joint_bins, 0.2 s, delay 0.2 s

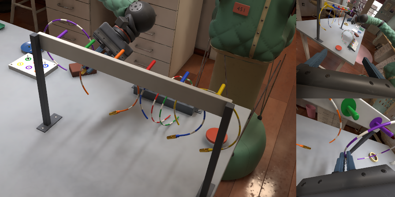R joints 106 54 -102 114 -143 82 47, 871 -327 972, 80 -35 -48, 0 -81 59, 8. L joints 40 50 -8 112 -65 79 -22, 699 306 1022, 17 -91 -37, -95 -25 18, 110. Torso joints 458. Camera 1531 101 1494, -73 -27 -62, -40 91 8

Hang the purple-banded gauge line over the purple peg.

124 129 126 124 123 122 129 0 128 128 128 128 128 128 128 255 128
